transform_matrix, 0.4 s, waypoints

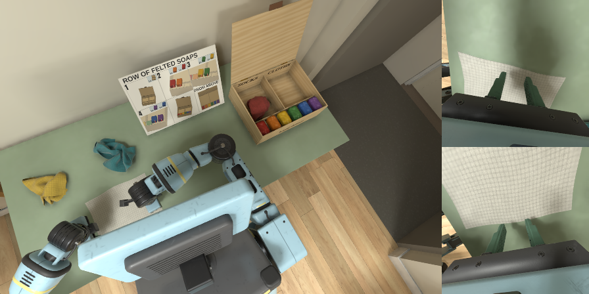R 397 66 870, -1 -1 -100, 100 2 -1, 41. L 393 317 872, 1 0 -100, 100 2 1, 39. Base. Camera 242 -54 1868, 21 -23 -95, -49 -86 10
right matrix: -0.020 1.000 -0.008 0.397 1.000 0.020 -0.007 0.066 -0.007 -0.008 -1.000 0.870; gripper: 0.041
left matrix: -0.018 1.000 0.007 0.393 1.000 0.018 0.003 0.317 0.003 0.007 -1.000 0.872; gripper: 0.039
base: 0.000 0.000 0.000

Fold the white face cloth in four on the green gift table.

right matrix: -0.026 1.000 -0.008 0.397 1.000 0.026 -0.006 0.066 -0.006 -0.009 -1.000 0.836
left matrix: -0.023 1.000 0.008 0.393 1.000 0.023 0.004 0.317 0.004 0.008 -1.000 0.836
